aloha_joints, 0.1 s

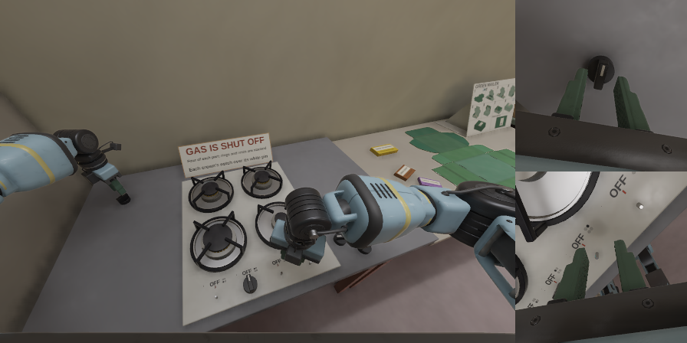R joints 95 31 -91 124 -107 91 -64, 347 -89 72, 0 0 -100, -38 -93 0, 31. L joints 102 49 -92 49 92 -78 -28, 589 512 63, 1 -1 -100, -46 -89 0, 31. Torso joints 453. Base. Head 0 44. Camera 168 0 553, 73 0 -69, 0 -100 0
[1.773, 0.857, -1.613, 0.858, 1.610, -1.363, -0.483, 0.29, 1.657, 0.538, -1.587, 2.172, -1.862, 1.581, -1.119, 0.28, 0.453, 0.000, 0.000, 0.000, 0.001, 0.760]

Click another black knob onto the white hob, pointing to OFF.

[1.773, 0.857, -1.614, 0.859, 1.610, -1.363, -0.482, 0.29, 1.640, 0.685, -1.548, 2.173, -1.856, 1.570, -0.981, 0.28, 0.453, 0.000, 0.000, 0.000, 0.001, 0.759]
